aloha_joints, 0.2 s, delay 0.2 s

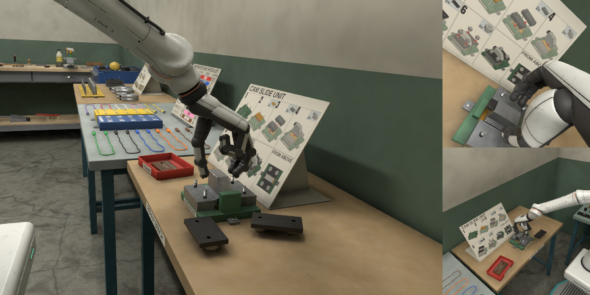R joints -19 4 117 -30 29 26, 601 173 98, -1 0 -100, 100 6 -1, 55, tips 21 28 177, 33 105 178, 8 106 178, -14 59 85, -31 57 78. Torso joints 457. Base. Camera 316 -655 389, 32 91 -26, 95 -32 4
[-0.336, 0.067, 2.045, -0.522, 0.508, 0.452, 0.41, 0.021, 0.028, 0.177, 0.033, 0.105, 0.178, 0.008, 0.106, 0.178, -0.014, 0.059, 0.085, -0.031, 0.057, 0.078, 0.457, 0.000, 0.000, 0.000]

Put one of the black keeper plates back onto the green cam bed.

[-0.331, 0.042, 2.013, -0.503, 0.573, 0.395, 0.79, 0.021, 0.001, 0.176, 0.033, 0.132, 0.178, 0.009, 0.134, 0.178, -0.014, 0.058, 0.091, -0.030, 0.056, 0.082, 0.457, 0.000, 0.000, 0.000]
